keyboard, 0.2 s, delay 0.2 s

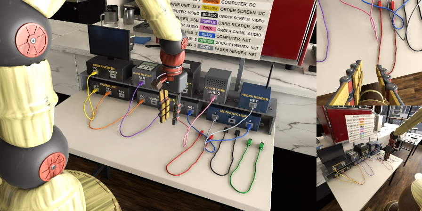R 57 512 793, 2 100 5, 83 1 -56, 30. Base. Camera 682, 2 51 86, 100 -3 0

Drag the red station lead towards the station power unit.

> d2 f41 s4 e1
